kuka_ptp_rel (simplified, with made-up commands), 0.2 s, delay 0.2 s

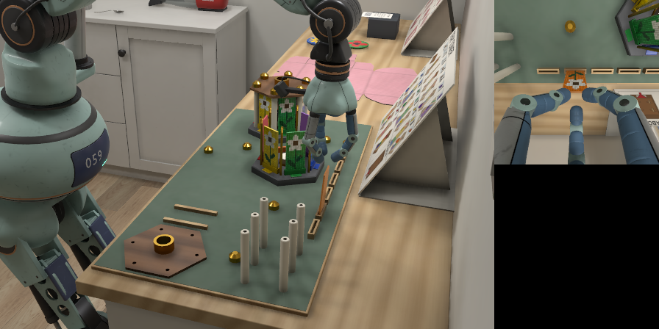R joints 4 42 73 1 58 -64, 597 -38 142, 0 0 -100, 50 87 0, 18, tips 0 -17 146, 15 8 147, -15 8 147. Torso joints 286. Base. Camera 767 -1017 634, -28 84 -46, 95 32 0

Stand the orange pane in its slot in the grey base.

PTP_REL {A1 0.06, A2 0.38, A3 0.17, A4 0.01, A5 -0.55, A6 -0.06}
GRIP(18.2)
